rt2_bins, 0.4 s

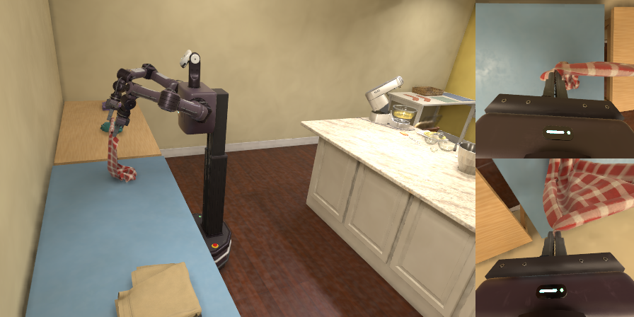R 550 -165 1135, 38 19 -91, 16 95 26, 2. L 535 105 1134, 38 -13 -91, -16 -98 8, 2. Base. Camera 615 1943 1846, -38 -82 -42, -92 38 8

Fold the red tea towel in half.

0 128 136 154 146 124 92 255 130 136 154 156 117 91 252 128 128 128
